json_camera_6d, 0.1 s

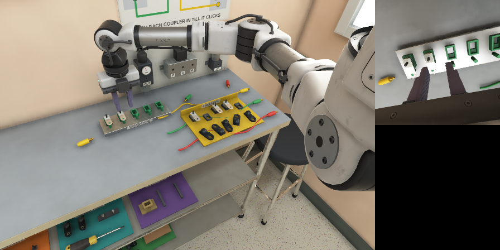R -203 -65 754, -3 72 70, 87 -32 37, 30. Base. Camera 561, 3 -72 -69
{"arm": {"position": [-0.203, -0.065, 0.754], "rotation": [-0.486, -0.619, 0.617, 0.873, -0.321, 0.367], "gripper": 0.030}, "base": [0.000, 0.000, 0.000]}

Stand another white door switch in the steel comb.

{"arm": {"position": [-0.148, -0.075, 0.748], "rotation": [-0.486, -0.617, 0.619, 0.873, -0.320, 0.367], "gripper": 0.030}, "base": [0.000, 0.000, 0.000]}
